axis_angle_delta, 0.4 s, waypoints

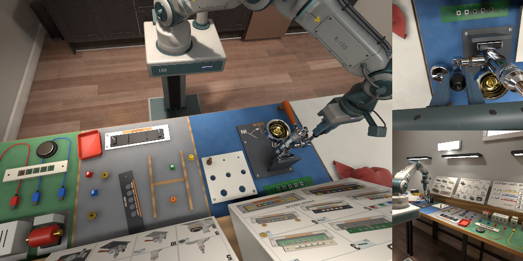R 605 407 206, 0 0 -100, 3 -100 0, 24. Base. Camera 826 -71 707, -48 14 -87, 18 98 6

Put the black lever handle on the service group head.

position: 0.0 0.0 -0.4; rotation: 0.59 -0.80 0.10 0.1; gripper: 1.4
base: 0.0 0.0 0.0
